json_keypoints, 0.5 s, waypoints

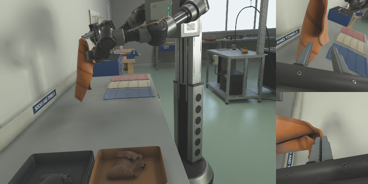R 605 -160 1278, 94 22 -26, 26 6 97, 3. L 611 -27 1165, -17 -95 -25, -99 17 0, 43. Base. Camera 1127 1220 1321, -52 -81 -27, -83 55 -5
{"right": {"points": [492.0, -185.5, 1309.5, 602.0, -160.3, 1266.8, 607.9, -159.0, 1289.2]}, "left": {"points": [630.8, 87.3, 1195.7, 579.7, -21.6, 1165.1, 642.1, -32.5, 1165.2]}, "base": [0.0, 0.0, 0.000]}

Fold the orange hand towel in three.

{"right": {"points": [491.8, -186.1, 1309.1, 602.4, -161.5, 1268.3, 607.5, -160.4, 1287.6]}, "left": {"points": [631.5, 83.9, 1195.3, 580.5, -25.0, 1164.5, 642.9, -35.8, 1164.6]}, "base": [0.0, 0.0, 0.001]}
